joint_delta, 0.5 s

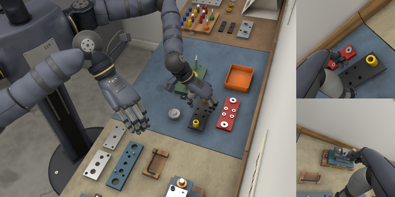R joints 103 10 -75 85 -115 97 -110, 574 37 312, 0 0 -100, 100 0 0, 96, tips 15 -12 123, 21 106 124, 4 106 125, -13 107 122, -28 104 102. L joints 88 64 -103 106 47 -65 79, 572 350 55, 1 1 -100, -92 -39 -1, 58, tips 15 -11 124, 24 -85 125, 6 -84 125, -10 -40 65, -21 -39 59. Torso joints 712. Camera 1002 -218 915, -54 40 -74, 68 73 -10

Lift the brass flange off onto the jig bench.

L561677546627569455388505t500503500i500499500m500499501r500500501l500500501
